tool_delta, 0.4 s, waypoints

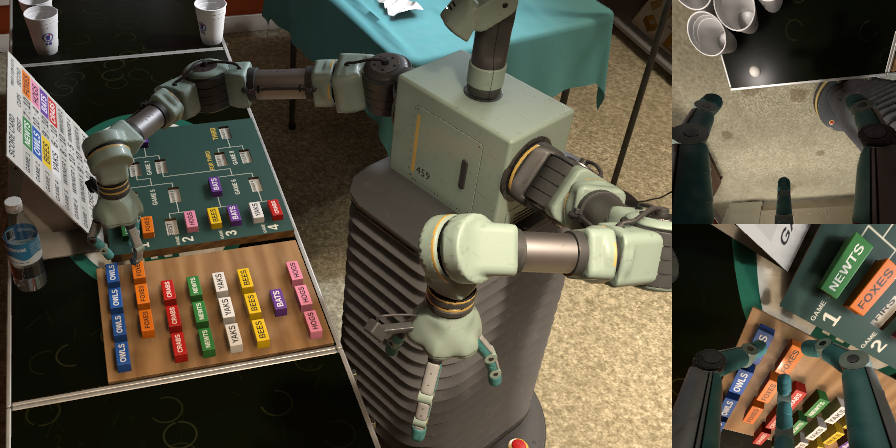R -368 1163 1325, 3 100 0, 97 -3 25, 45, tips 0 -31 147, 27 15 147, -26 15 147. L 172 885 764, 0 100 0, -65 0 76, 142, tips 0 82 147, 71 -41 147, -71 -41 147. Base. Camera 1928, 3 63 78, 100 -5 0

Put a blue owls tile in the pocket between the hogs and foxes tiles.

R340480504504501498501t500500500i500500500m500500500 L499499500500500500500
